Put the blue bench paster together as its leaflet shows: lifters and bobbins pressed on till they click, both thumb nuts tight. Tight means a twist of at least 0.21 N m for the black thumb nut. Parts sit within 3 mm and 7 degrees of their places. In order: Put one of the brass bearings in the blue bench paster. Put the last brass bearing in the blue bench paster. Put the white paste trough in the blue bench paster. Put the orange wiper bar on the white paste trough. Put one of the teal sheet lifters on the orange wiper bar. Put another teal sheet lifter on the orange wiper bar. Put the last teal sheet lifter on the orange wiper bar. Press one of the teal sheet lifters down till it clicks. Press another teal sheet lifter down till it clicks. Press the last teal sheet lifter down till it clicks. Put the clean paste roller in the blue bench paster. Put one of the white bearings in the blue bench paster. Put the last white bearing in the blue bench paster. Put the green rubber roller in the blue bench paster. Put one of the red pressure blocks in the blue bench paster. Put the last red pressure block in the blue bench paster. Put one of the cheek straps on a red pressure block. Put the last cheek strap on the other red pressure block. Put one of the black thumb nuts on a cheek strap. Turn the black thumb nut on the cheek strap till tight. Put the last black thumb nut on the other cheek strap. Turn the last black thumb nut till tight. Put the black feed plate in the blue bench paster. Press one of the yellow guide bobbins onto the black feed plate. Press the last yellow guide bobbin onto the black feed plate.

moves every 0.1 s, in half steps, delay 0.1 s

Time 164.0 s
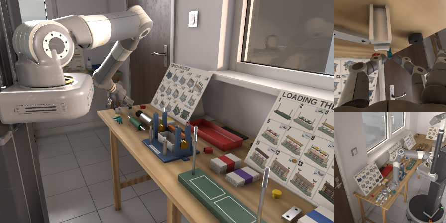C518 R440604595534566567417488554019t500478676i530622659m500520678r470620661e469494496

R500470502498516510500i500502498r500502498e497480497
R502486502495526515500i500503497e490498506
R500496502494530517500
R500496502496530518500i500504496
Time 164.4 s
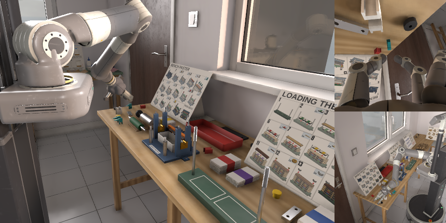C518 R440598595537571561426483565019t500478676i530622660m500520678r470624657e468489496

R500494502496530518500
R502494502494530519500
R499496504494530519500
R502498502496530518500e492508506
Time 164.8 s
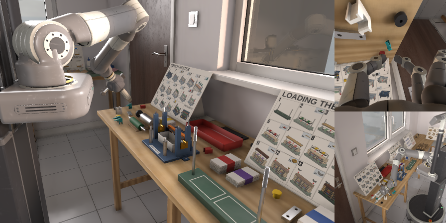C518 R440597596539578549446477581019t500478676i530622660m500520678r470624657e465489497

R502496502496530518500
R502496502494530519500
R502496502494530519500
R502496502496530518500
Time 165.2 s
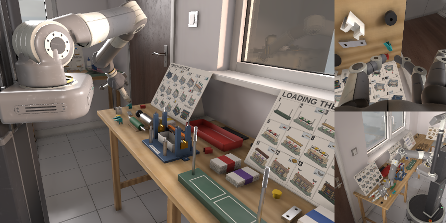C518 R441597596537585537470474592019t500478676i530622660m500520678r470624657e463490499

R502496502496530518500
R502498502496530520500
R503498503496528518500
R503496503496528518500e501518504
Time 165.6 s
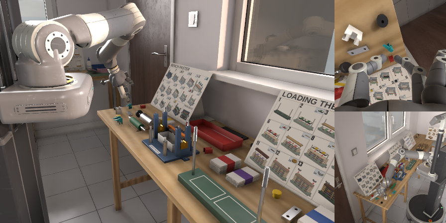C518 R441596596532591525496475597019t500478676i530622660m500520678r470624657e462492500

R502496502496530520500
R504498501494530519500
R503498503494530517500
R503498503496530518500
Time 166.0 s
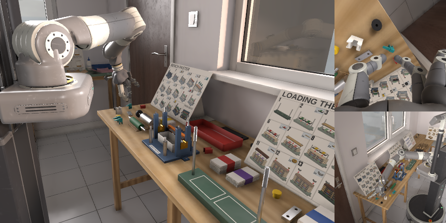C518 R441596597523596515521480596019t500478676i530622660m500520678r470624657e462496501

R503498503496530518500
R503498503496530520500e503524503
R502500502496528520500
R504502501496528518500
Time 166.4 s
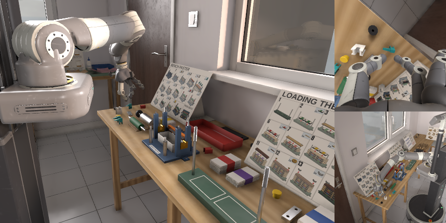C518 R441596597512599508546488588019t500478676i530622660m500520678r470624657e462499501

R502502500497522514500
R500506500498514508500
R502508498
Rt500496500m500504500
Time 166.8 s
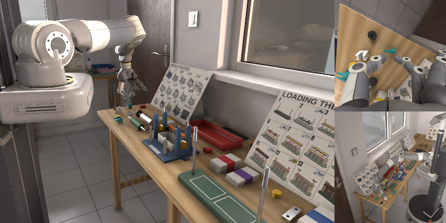C518 R442597597503600504561495579019t500478676i530622660m500520678r470624657e462502502

R500500500500500500500t500488500m500512500
Rt500483500m500517500
hold
hold
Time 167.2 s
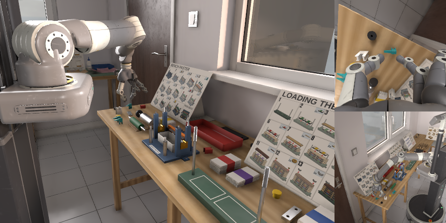C518 R442597597503600504561495579038t500469676i530622660m500530678r470624657e462503502

hold
hold
hold
R500514500
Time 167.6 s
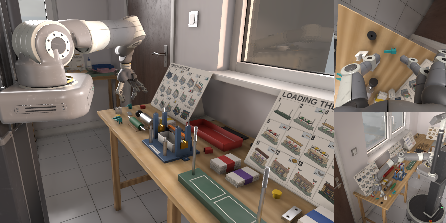C518 R442597597503600504561495579054t500460676i530622660m500538678r470624657e462503502

R500530502
R500538502
R500538502
R500530500500500500500
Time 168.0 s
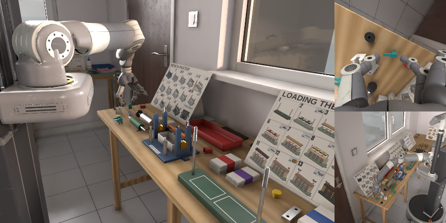C518 R442604598503600503561496579054t500460676i530622660m500538678r470624657e461506503

R500520500t500504500i500503497m500496500
R500510500t500512500m500489500
Rm500489500
Rt500502500i500503497m500498500
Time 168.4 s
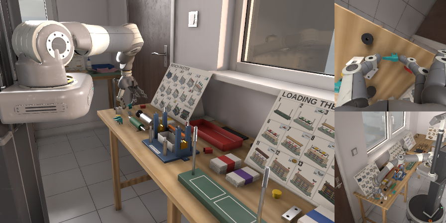C518 R442608598503600503561496579042t500466676i530621660m500532678r470624657e460510503

Rt500503499i500500499m500494498r500496504
Ri500496503m500493498r500493506
Rt500505499i500495504m500492498r500493506
Ri500496503r500492506
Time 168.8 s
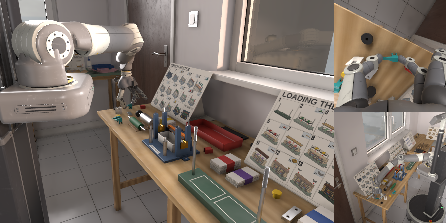C518 R442608598503600503561496579039t500468676i530615665m500530677r470620661e460510503

Ri500498501r500492506
Ri500499500r500492506
Ri500501499r500492505
Rr500492505
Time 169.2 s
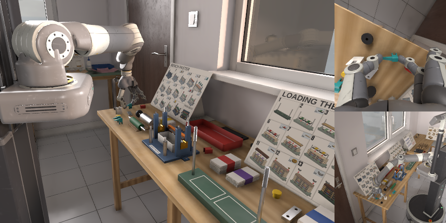C518 R442608598503600503561496579038t500468676i530607671m500530677r470611668e460510503

hold
R500492500r500493504
R500482500
R500472498
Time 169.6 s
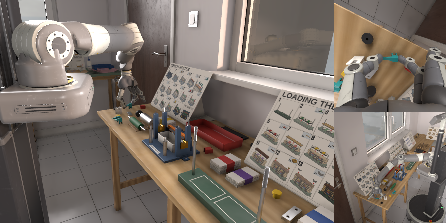C518 R442606598503600503561496579038t500468676i530606671m500530677r470603673e460509503

R500470498
R500476500
R500482502
hold
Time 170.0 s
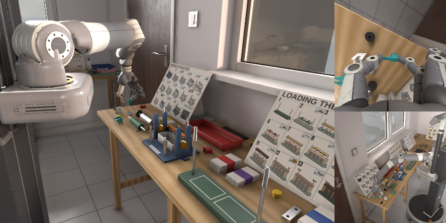C518 R442601598503600504561496579038t500468676i530606671m500530677r470601674e461506502

hold
R498500498
hold
hold
